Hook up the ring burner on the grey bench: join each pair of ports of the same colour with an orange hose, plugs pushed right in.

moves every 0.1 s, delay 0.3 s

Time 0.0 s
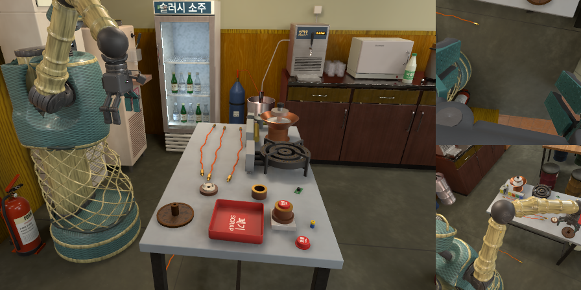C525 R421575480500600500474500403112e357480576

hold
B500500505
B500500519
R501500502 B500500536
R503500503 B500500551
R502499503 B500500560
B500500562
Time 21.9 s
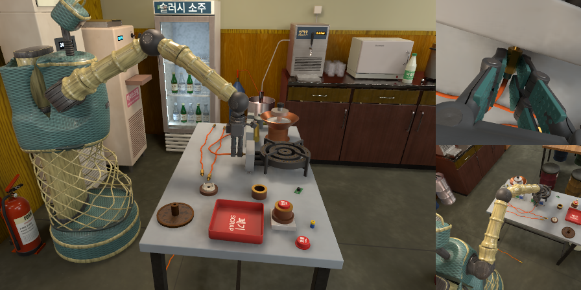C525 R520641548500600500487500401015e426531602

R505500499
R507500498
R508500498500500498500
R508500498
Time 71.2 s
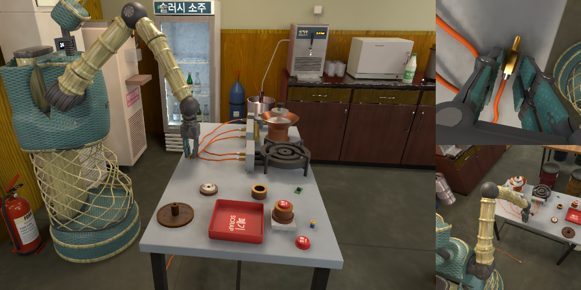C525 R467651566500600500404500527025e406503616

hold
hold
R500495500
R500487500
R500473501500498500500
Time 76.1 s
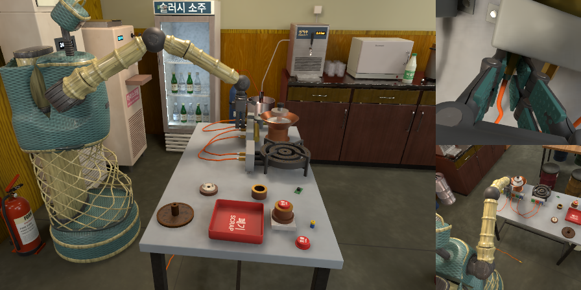C525 R531641632500600500487500401015e424529624

hold
hold
hold
R506500499
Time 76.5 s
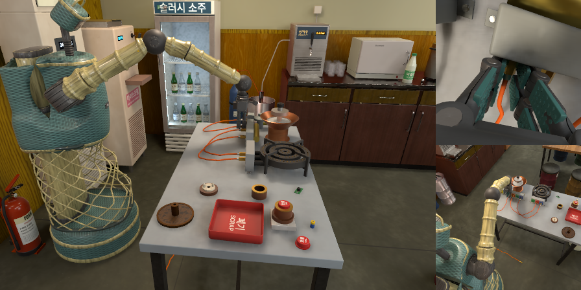C525 R533641632499600500487500401015e425532624

R501500499500500498500
R499500500
R497500500500500499500
hold
hold
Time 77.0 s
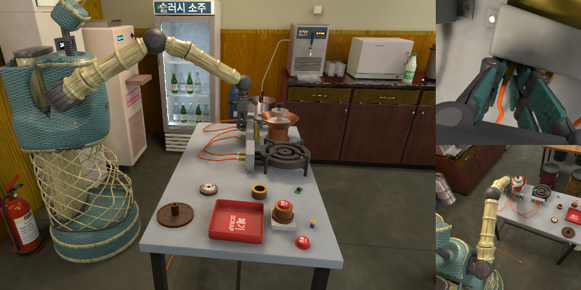C525 R533641632500600500487500401015e425531624

R497500500500500500516
hold
hold
hold
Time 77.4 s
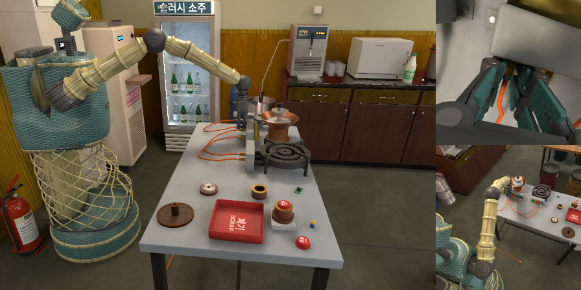C525 R533641632501600500487500401015e425530624

R499496501
R497490501
R492479500
R485468498
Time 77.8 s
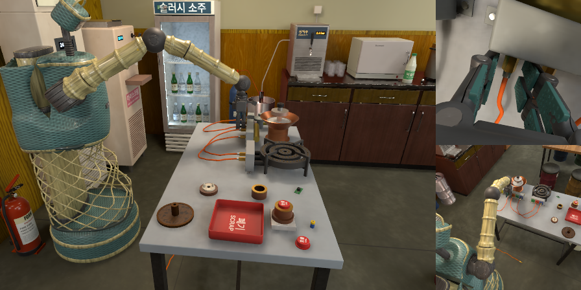C525 R532641632501600500487500401031e424529624

R473466492
R461472485500502500500
R453482480500504501500
R450489477500507501500
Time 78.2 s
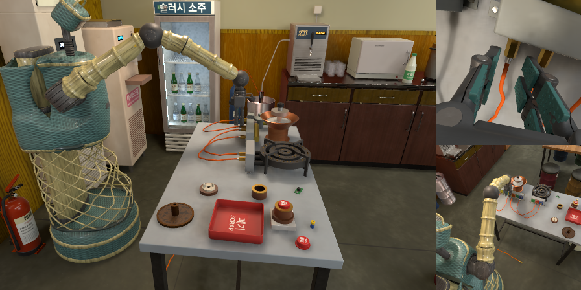C525 R528633632501600500487500401031e420522624

R450495476500511501500
R449498476500515501500
R448500476499517501500e470473506
R449502475499518501500e471476507
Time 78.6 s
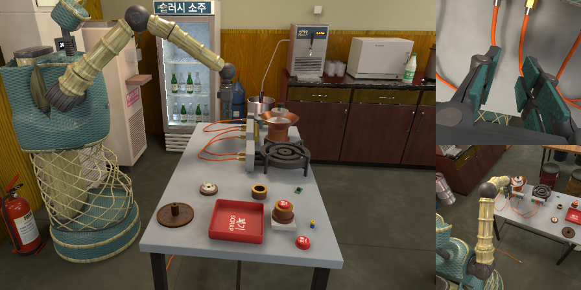C525 R506624623501600500479501402031e402500621

R449503476500518501500e473479504
R450504475500518501500
R450504475499518501500
R449504475499518501500
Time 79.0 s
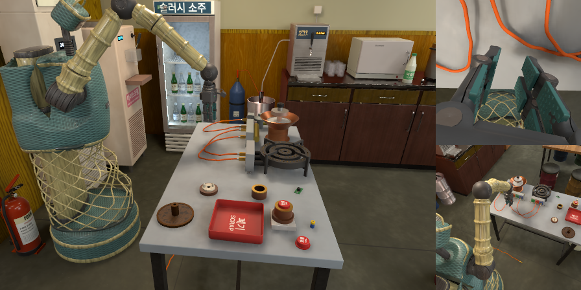C525 R487624615501600500458500409031e392491622

R449504475500518501500
R450504475500519500500
R451507475500519501500
R452511476499518501500
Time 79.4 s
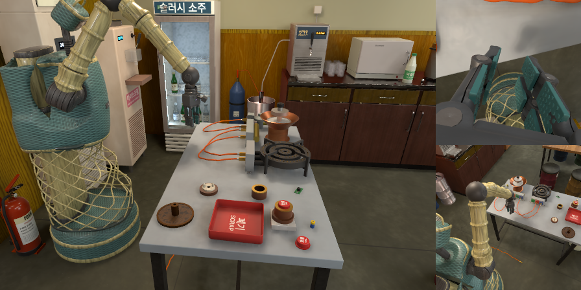C525 R461626603501600500433500426031e378481623

R454518476499518501500
R457524476500518501500
R461531477500518501500
R467538479499517500500
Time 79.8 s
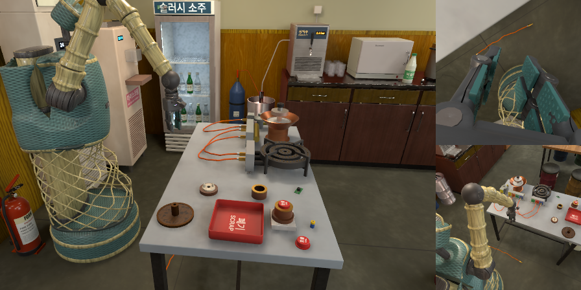C525 R442629594501600500416501445031e372478622

R473544482499517500500
R479549484500518501500
R486552486500518501500
R492553489500518500500
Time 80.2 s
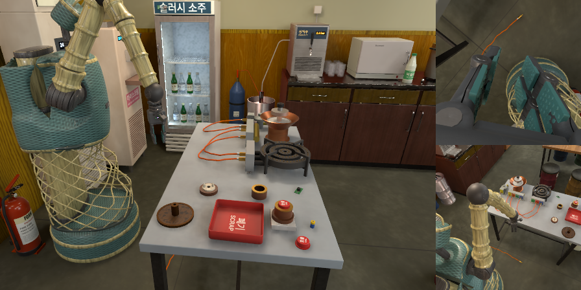C525 R425643584501600500405501470031e376479615

R496553491499518500500
R499554492499518500500
R500555493500516500500
R500554493500514499500
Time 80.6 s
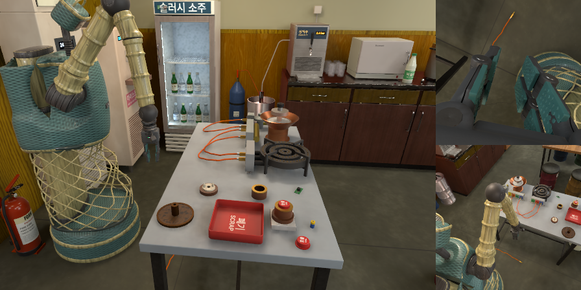C525 R418665578500600500400500497031e394491597

R501554493500511499500
R501554494500507499500
R500554493500504500500
R500554493
